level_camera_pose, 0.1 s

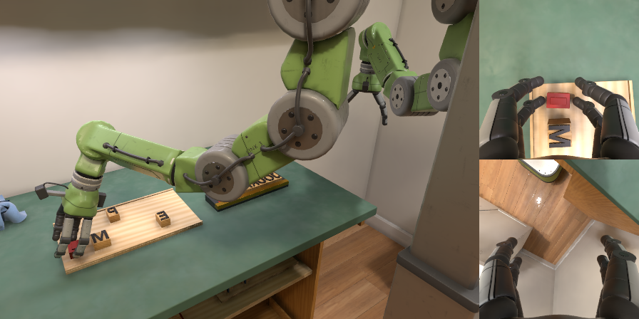R 412 381 1108, 0 100 0, -93 0 37, 126, tips 18 -74 147, 18 74 147, -18 74 147, -18 -74 147. L -388 514 615, -37 90 -21, -49 0 87, 47, tips 18 32 147, 18 -32 146, -18 -31 146, -18 31 146. Base. Camera 552, 0 44 90, 100 0 0
R603595527500600500407500537126t500500500i500500500m500500500r500500500 L403628404463590479451500587047t500500500i500500500m500500500r500500500 B500500500

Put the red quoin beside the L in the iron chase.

L403629404463590479451500587045t500497500i500502500m500502500r500498500
